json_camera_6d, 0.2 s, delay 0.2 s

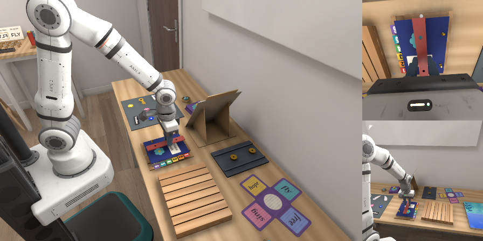R -52 80 876, 1 78 62, -40 -57 72, 24. Base. Camera 669, -2 -78 -62
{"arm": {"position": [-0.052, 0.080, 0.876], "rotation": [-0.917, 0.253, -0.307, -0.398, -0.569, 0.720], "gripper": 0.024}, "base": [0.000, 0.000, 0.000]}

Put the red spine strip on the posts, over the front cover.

{"arm": {"position": [-0.062, 0.065, 0.896], "rotation": [-0.921, 0.254, -0.296, -0.390, -0.568, 0.725], "gripper": 0.000}, "base": [0.000, 0.000, 0.000]}
